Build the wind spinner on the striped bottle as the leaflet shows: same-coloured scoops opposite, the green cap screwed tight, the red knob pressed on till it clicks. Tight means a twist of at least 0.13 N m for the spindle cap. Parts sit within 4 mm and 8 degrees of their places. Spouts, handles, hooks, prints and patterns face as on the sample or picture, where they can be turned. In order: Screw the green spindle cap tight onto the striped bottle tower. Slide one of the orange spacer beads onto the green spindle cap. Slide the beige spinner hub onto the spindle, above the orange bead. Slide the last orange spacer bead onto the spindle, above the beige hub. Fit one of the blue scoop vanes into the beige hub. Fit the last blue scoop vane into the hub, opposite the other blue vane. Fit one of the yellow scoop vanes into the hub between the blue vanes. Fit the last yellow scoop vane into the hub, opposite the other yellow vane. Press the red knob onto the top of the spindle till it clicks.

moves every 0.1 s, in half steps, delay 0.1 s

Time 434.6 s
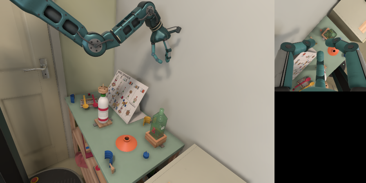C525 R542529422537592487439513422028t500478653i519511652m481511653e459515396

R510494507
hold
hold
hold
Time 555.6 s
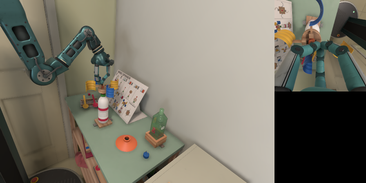C525 R457570421498599490405495471000t500492653i507504653m493504653e406550382

R498514503
R499518502
R498522499t500509496i489493493m511494494
R499524497t500517491i478487485m521488486
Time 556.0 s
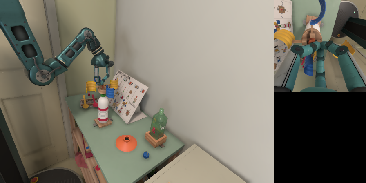C525 R456572421498599490405495471000t500493653i506504653m493504653e404551381

R501524498t500524484i470482474m530483475
R500526500t500524484
R498530499
R500532500t500523485
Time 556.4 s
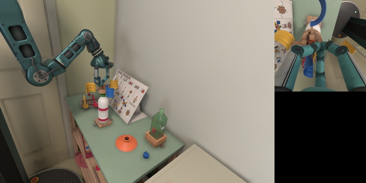C525 R456573421500600491404497471000t500494652i506503653m495503652e404551380

R500534500
hold
hold
hold
R500526500
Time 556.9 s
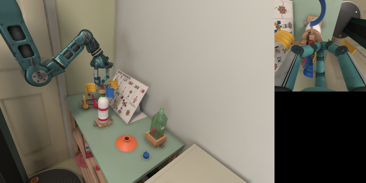C525 R456573421500600491404498471000t500494652i506503653m495503652e404551380

R500516500
R502506501497498505500
R500496500
R500492500
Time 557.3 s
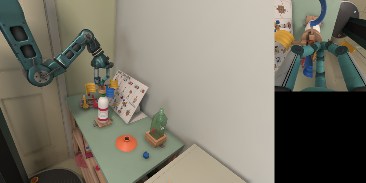C525 R456573421498599490405495470000t500494652i506503653m495503652e404551381

R500492500
hold
hold
hold
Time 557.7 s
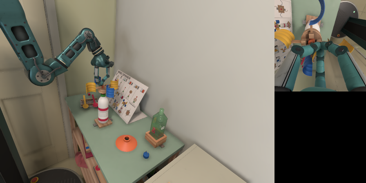C525 R456571421498599490405495470000t500494652i506503653m495503652e405551381

R500482500t500520487i474485478m525485479
R499462502501500498500t500506494i489494490m510494491
R493452514510498492500t500489499i508505498m492505498
R484454528518496488500t500482500i515509500m485509500
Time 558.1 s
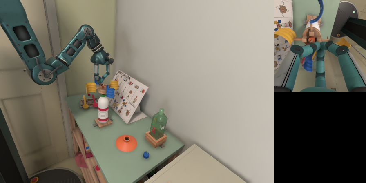C525 R456565422500600493405498469000t500491651i507504651m493504650e406550383

R474466538524492482500m486508502
R470478547528490480500t500492501
R466486554531490483500
R461490561533488484500
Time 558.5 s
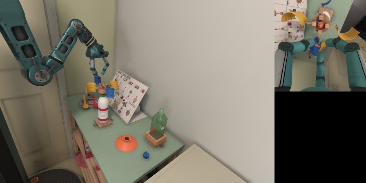C525 R450560432513598512408516465031t500476652i520512652m480512652e401551379

R456496572532486485500
R452502581531482487500
R451512590524482490500
R449518593519482494500
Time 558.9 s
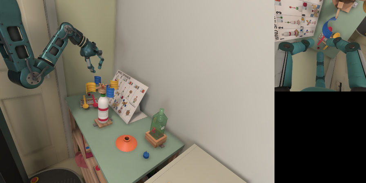C525 R441560449519592533415533460031t500476652i521512652m479512652e396552374

R450524594515480496500
R450526594512480496500
R449526593510482500500
R449526593507482500500
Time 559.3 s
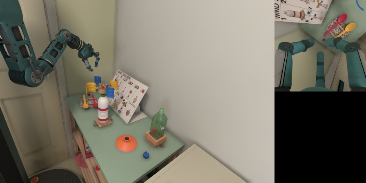C525 R430564469517588544421539452031t500476652i521512652m479512652e396552379

R450526592504482501500
R450526592504482501500
R449528593502482501500
R450528592499482502500
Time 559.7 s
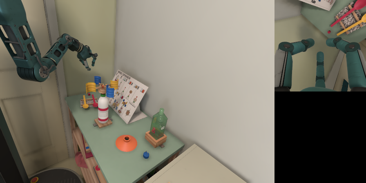C525 R419570489511588547428540443031t500476652i521512652m479512652e395550390

R452526588497484501500
R458524580497486501500
R464518563497490501500
R474512545497492501500
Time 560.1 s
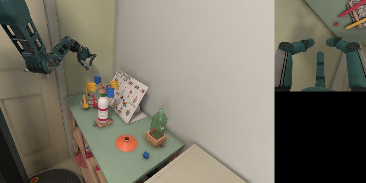C525 R410575505506589546434538435031t500476652i521512652m479512652e394545403

R487506523
R497502508
hold
hold
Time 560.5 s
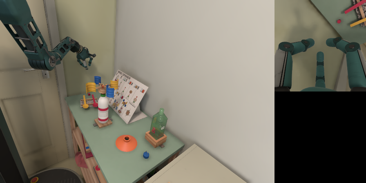C525 R408576508505589545435537433031t500476652i521512652m479512652e394544406

hold
hold
R500504500
R501510498e500510500
R499522497e500522500
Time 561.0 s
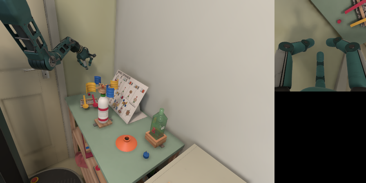C525 R408576508505589545435537434031t500476652i521512652m479512652e394544405

R501532498e500534500
R500542500e500540500
R500550500e500544500
R500550500e500544500
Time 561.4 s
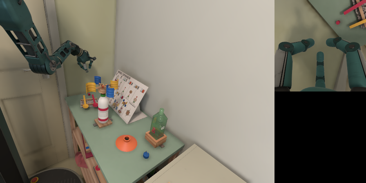C525 R408584508505589545435537434031t500476652i521512652m479512652e394552405

R500548500e500542500
R500542500e502540501
R500540500e502540501
R500538500e501542503
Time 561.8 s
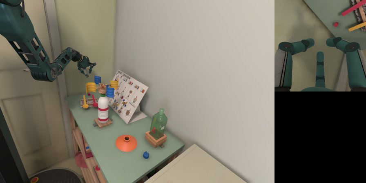C525 R408595508505589545435537434031t500476652i521512652m479512652e394561405

R500540500e501542503
R500540500e502542501
R500542500e502542501
R500544500e500542500
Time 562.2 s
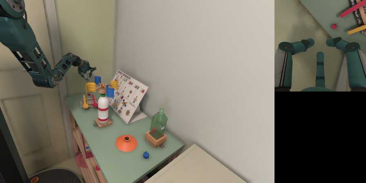C525 R408602508505589545435537434031t500476652i521512652m479512652e394570405

R500542500e502542501
R500540500e502542501
R500540500e502542501
R500542500e500542500
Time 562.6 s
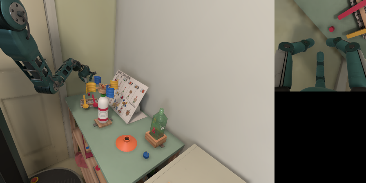C525 R408611508505589545435537434031t500476652i521512652m479512652e394579405

R500542500e500542500
R500540500e500542500
R500540500e500542500
R500538500e502542501
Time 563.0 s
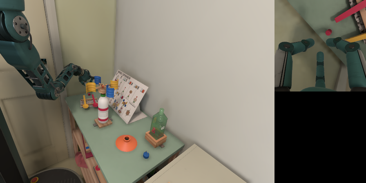C525 R408620508505589545435537434031t500476652i521512652m479512652e394587405

R500534500e501542503
R500524500e501534503
hold
hold
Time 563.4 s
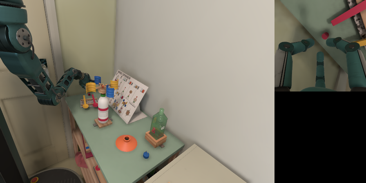C525 R408626508505589545435537434031t500476652i521512652m479512652e394594406

hold
hold
hold
R499502502492502502500
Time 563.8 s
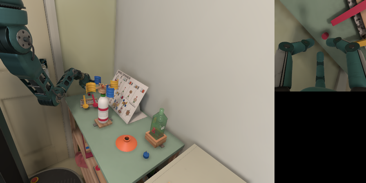C525 R408626508505589545435537434031t500476652i521512652m479512652e394594406

R499504504483506503500
R498504511477508506500
R499506512472510505500
R499506512469510506500
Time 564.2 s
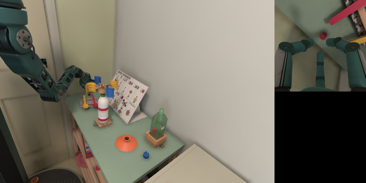C525 R408627509504595531431525432031t500476652i521512652m479512652e394589415

R500508510468510507500
R502512511468512507500
R504518512469512506500
R505532511473510504500
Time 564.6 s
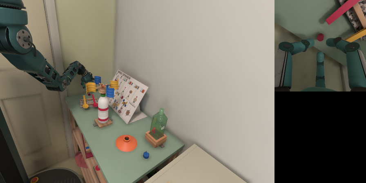C525 R408630511501600509425506435031t500476652i521512652m479512652e394578429

R506546509481506504500
R502546504489504502500
R500536500
R499520497
